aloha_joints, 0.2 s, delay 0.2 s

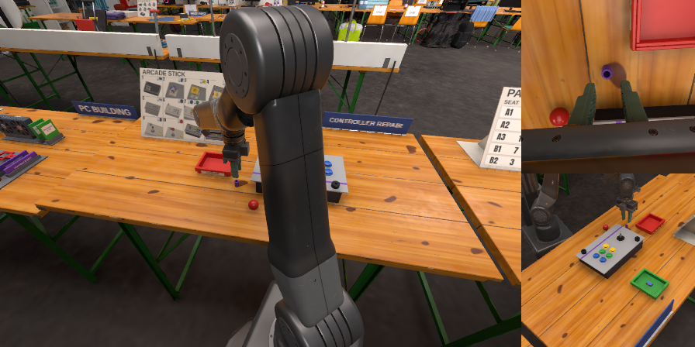R joints -57 30 85 0 64 -51, 379 365 72, 0 0 -100, 95 31 0, 30. Torso joints 380. Base. Camera -94 39 568, 67 33 -67, 45 -90 0
[-0.988, 0.531, 1.485, -0.002, 1.123, -0.895, 0.27, 0.380, 0.000, 0.000, 0.000]

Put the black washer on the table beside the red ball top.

[-0.847, 0.465, 1.412, -0.002, 1.264, -1.036, 0.33, 0.380, 0.000, 0.000, 0.000]
